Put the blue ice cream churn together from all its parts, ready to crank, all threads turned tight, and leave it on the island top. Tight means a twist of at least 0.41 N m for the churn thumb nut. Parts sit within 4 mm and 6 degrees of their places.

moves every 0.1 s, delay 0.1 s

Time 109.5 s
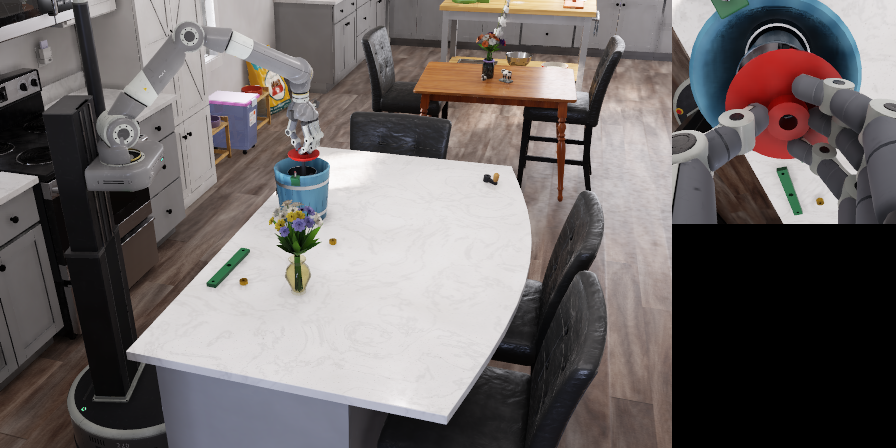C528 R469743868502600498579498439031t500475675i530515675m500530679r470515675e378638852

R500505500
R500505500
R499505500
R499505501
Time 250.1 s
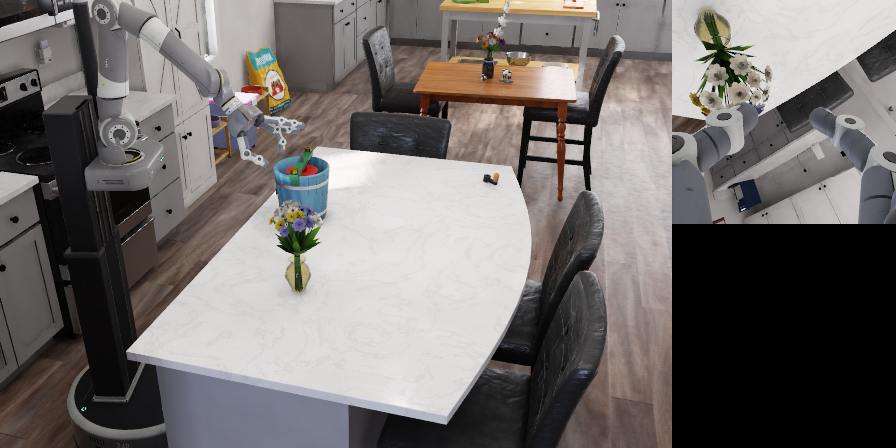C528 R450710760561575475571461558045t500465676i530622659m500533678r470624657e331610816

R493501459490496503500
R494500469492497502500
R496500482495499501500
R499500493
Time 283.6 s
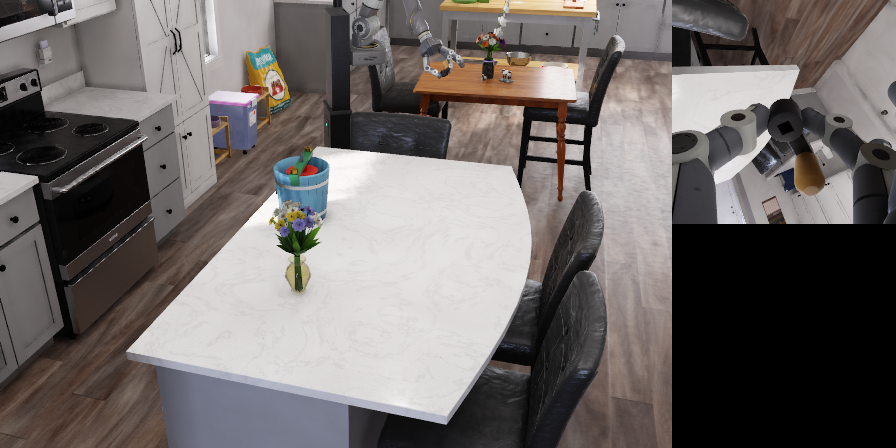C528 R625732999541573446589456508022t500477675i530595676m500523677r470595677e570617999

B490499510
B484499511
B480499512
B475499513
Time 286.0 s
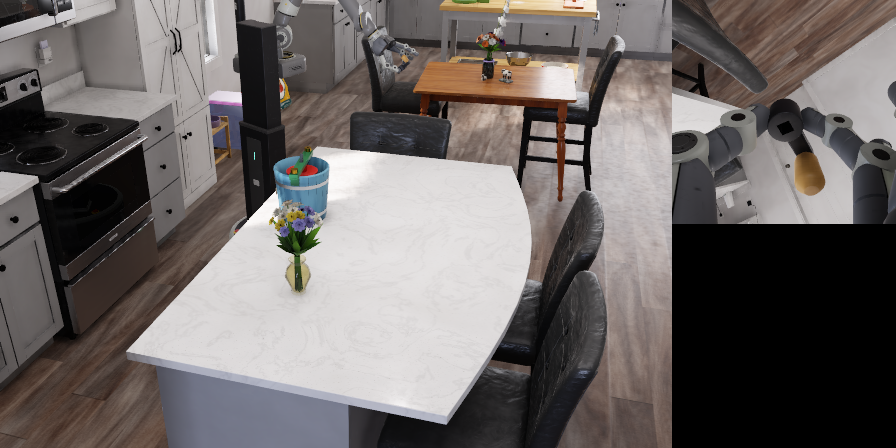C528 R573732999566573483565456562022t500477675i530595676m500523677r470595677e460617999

B428496553
B428497551
B430497550
B432496551
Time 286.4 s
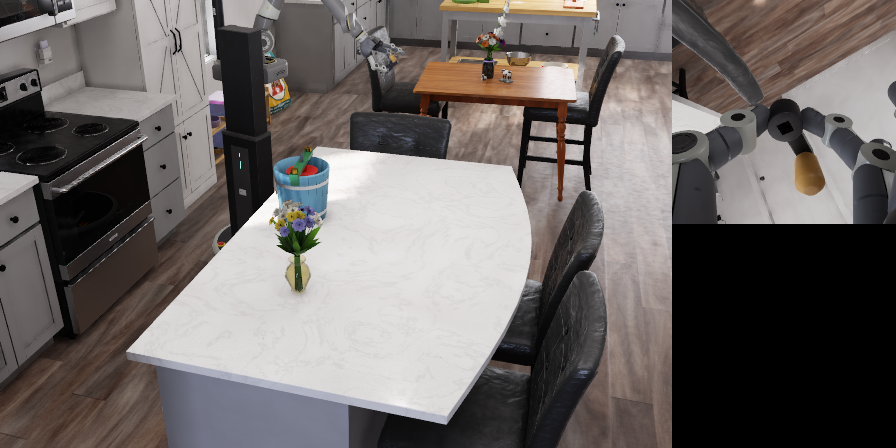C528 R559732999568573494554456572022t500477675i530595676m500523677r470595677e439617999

B434496550
B436497545
B438497542
B441497543
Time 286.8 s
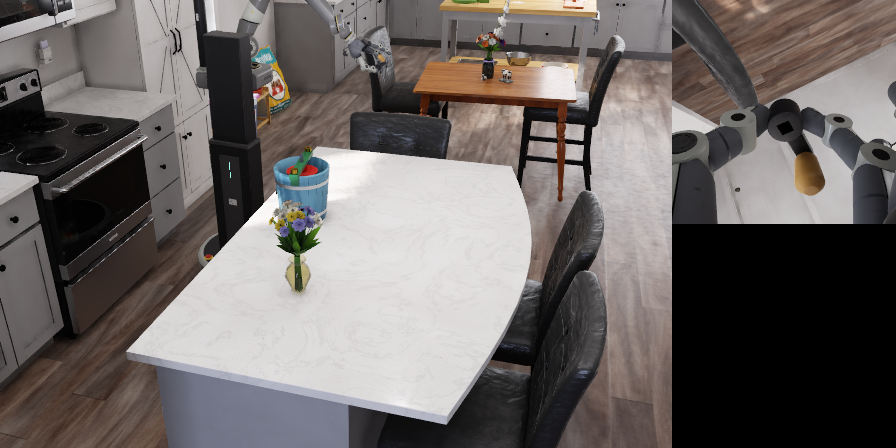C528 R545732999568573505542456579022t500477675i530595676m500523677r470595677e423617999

B445497540
B448498536
R501500500 B451498533
B455498532
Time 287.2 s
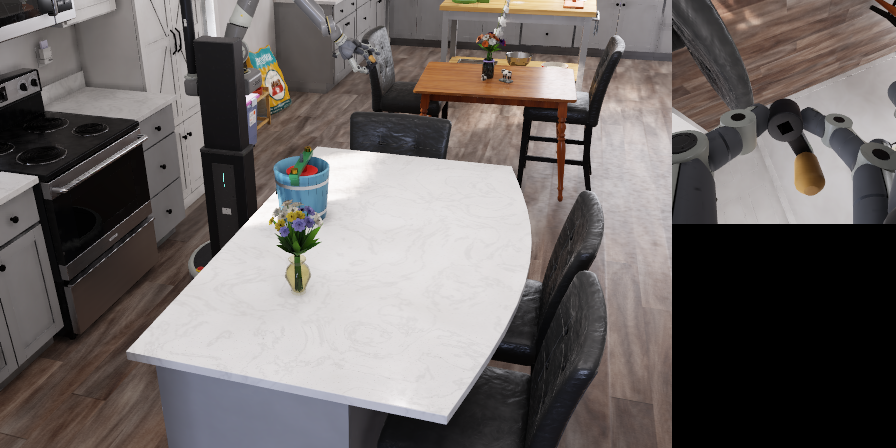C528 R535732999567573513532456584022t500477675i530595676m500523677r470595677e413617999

B460498529
B464499524
B468499520
B473499517
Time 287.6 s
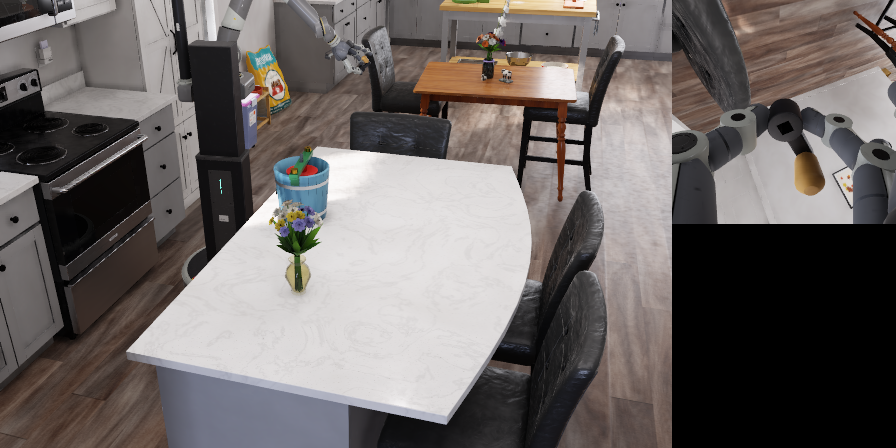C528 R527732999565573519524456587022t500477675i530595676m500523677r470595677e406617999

R500500499 B478499514
B482499510
B487500508
B492500505
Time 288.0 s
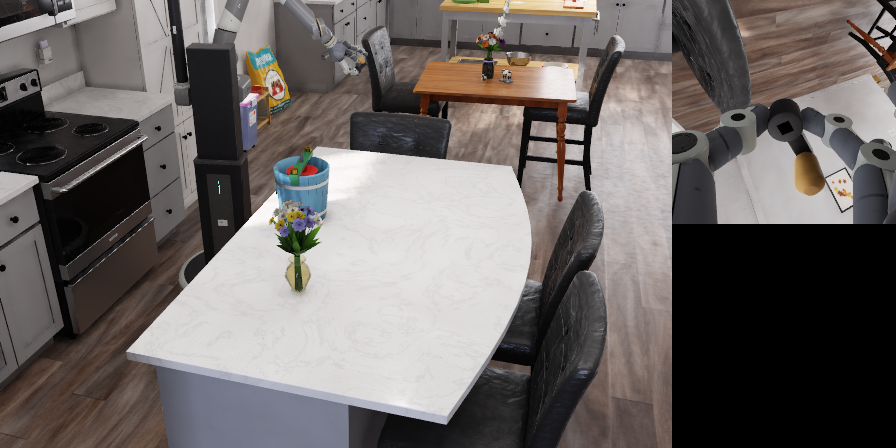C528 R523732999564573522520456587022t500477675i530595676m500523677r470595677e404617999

B496500503
B496500498
B492500489
B485500478
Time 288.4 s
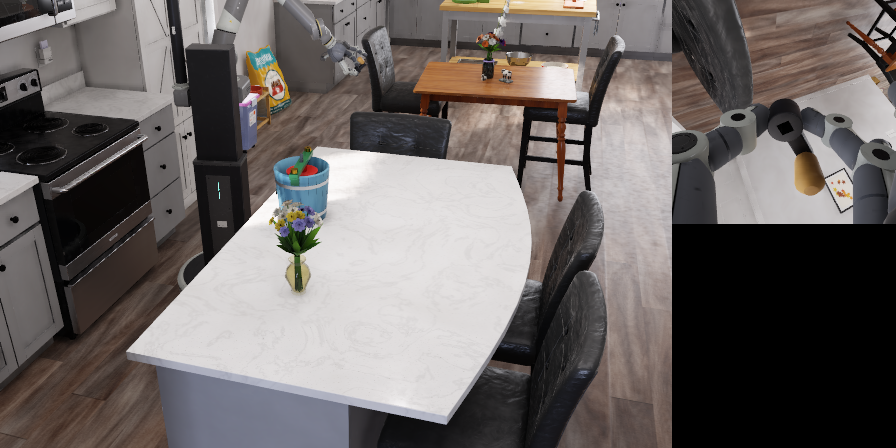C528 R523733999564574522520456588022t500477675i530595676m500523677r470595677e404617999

R500499497501500500500 B479500467
R500499497 B473501456
R500499498 B467501446
B461502439
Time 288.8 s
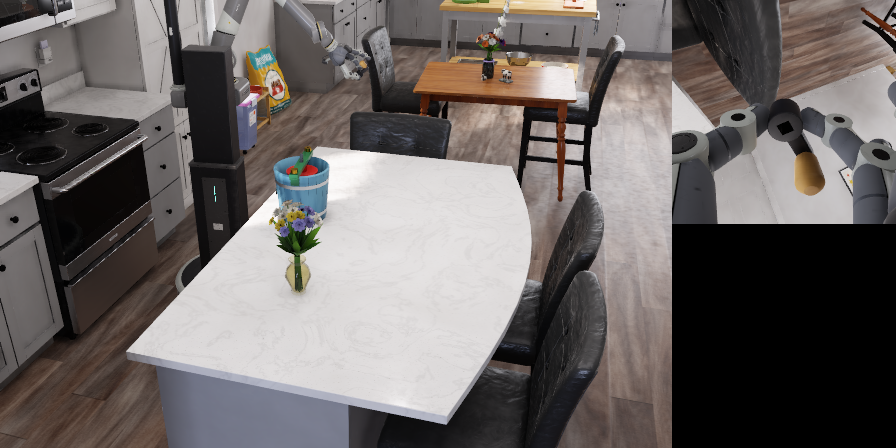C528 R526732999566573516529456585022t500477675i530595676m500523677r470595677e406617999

B457503432
R499499498 B454504426
B451504423
B448504421
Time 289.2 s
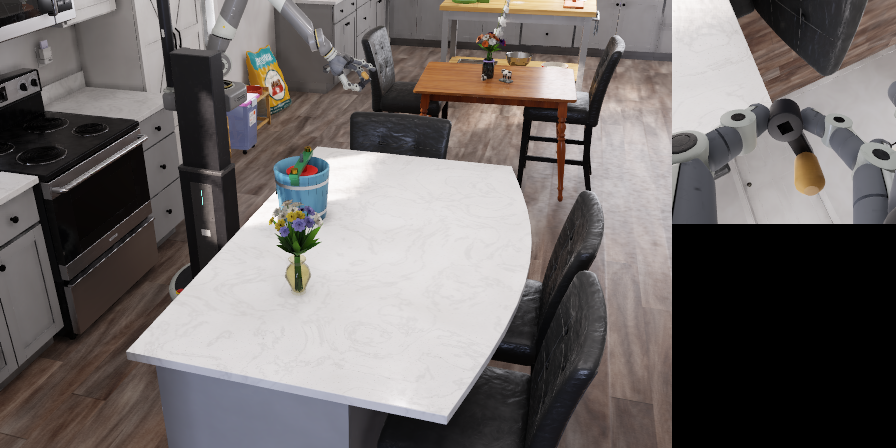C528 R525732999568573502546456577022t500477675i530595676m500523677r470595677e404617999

R499499499 B446505418
B445505417
B445505419
B447505422
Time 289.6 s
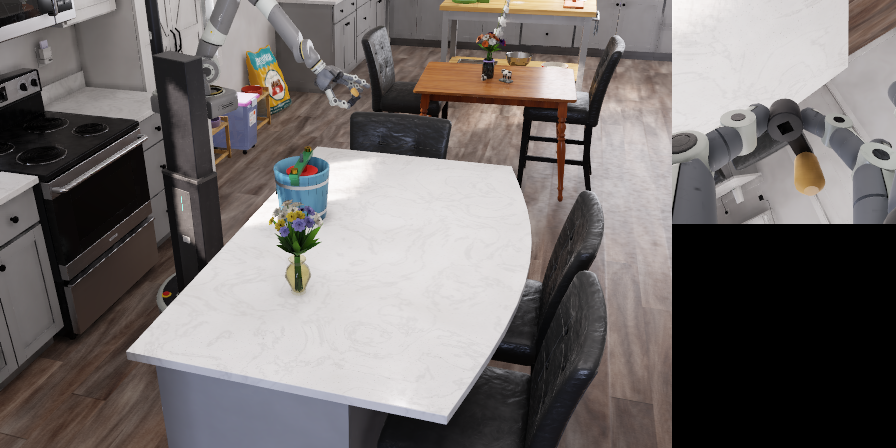C528 R508733956566574486563456564022t500477675i530595676m500523677r470595677e395617999

B449505425
B451504430
B454504435
R500499502 B457504440
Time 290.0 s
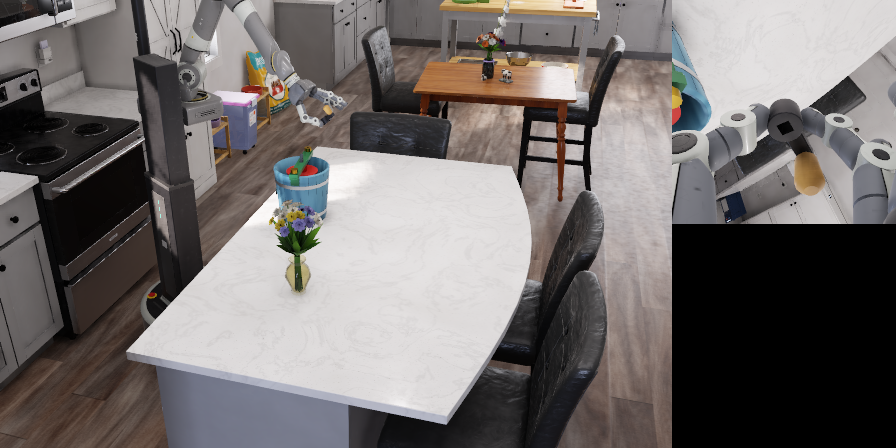C528 R480733904561573471576455548022t500477675i530595676m500523677r470595677e381617973

B462503447
B468503456
R501499502 B474502463
B479502473
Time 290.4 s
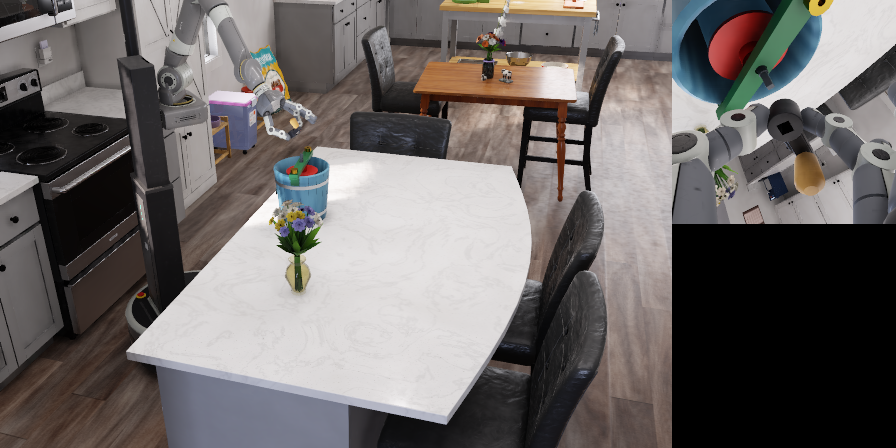C528 R453732872556573461583455534022t500477675i530595676m500523677r470595677e367617958

R501500502 B485502481
B492501489
R502500502
hold
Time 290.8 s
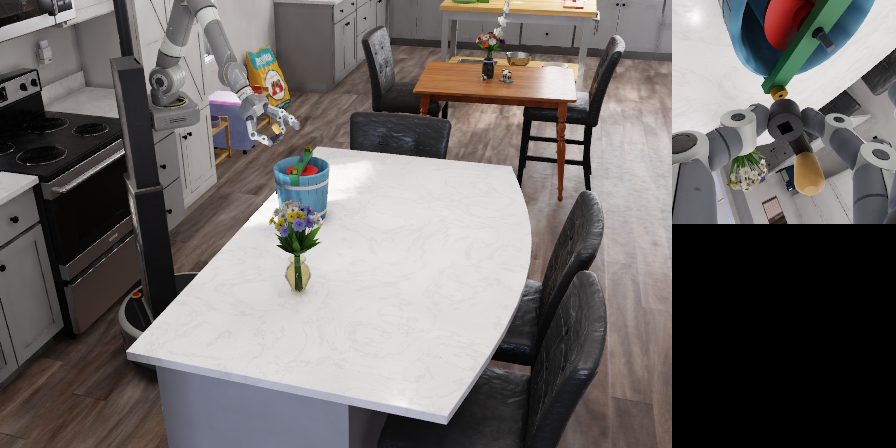C528 R443732864554573459584455531022t500477675i530595676m500523677r470595677e363617954

hold
hold
hold
hold
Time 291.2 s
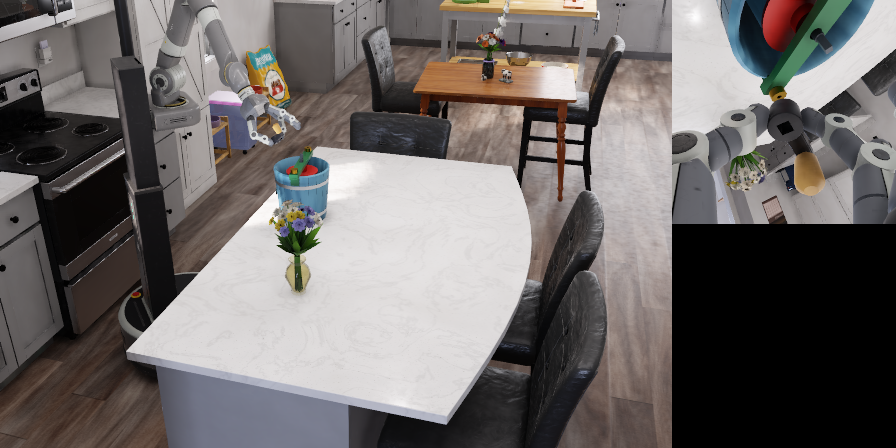C528 R444732864554573458584455530022t500477675i530595676m500523677r470595677e363617954

hold
R502499500503503500500
R504499500506506500500
R507499501508508500500
